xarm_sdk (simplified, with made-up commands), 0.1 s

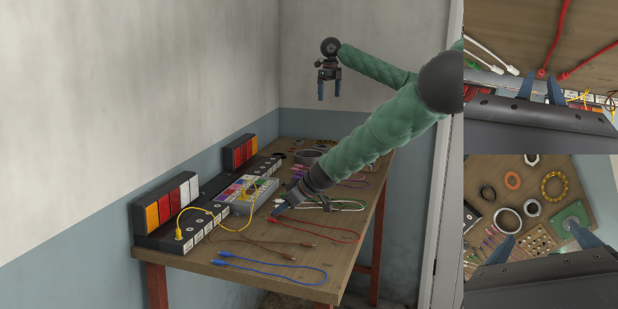R 887 6 256, 0 0 -100, 0 -100 0, 110. L 580 676 25, 69 18 -71, -25 97 0, 28. Camera -274 1626 604, 71 -64 -30, -67 -74 -3
right.set_servo_cartesian([886.7, 6.1, 256.1, 179.8, 0.1, 0.0])
right.set_gripper_position(850)
left.set_servo_cartesian([579.7, 676.2, 24.6, -179.7, 45.1, -165.2])
left.set_gripper_position(215)

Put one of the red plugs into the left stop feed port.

right.set_servo_cartesian([887.5, 5.2, 255.3, 179.8, 0.1, 0.0])
left.set_servo_cartesian([584.2, 676.0, 17.1, -179.6, 45.3, -165.2])
